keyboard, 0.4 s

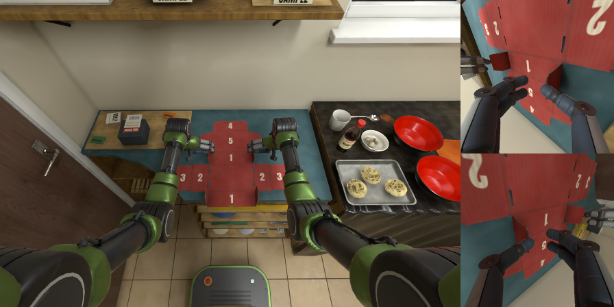R 109 819 540, -63 76 14, -77 -62 -12, 19, tips 0 -13 142, 12 23 147, -12 23 147. L -101 819 538, 63 76 14, -78 62 10, 19, tips 0 14 142, 12 -22 146, -12 -22 146. Base. Head 0 57. Camera 906, 0 84 54, 100 0 0

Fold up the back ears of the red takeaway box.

R> a38 f27 z9 thumb 0 -6 2 L> d38 f28 z10 thumb 0 6 2
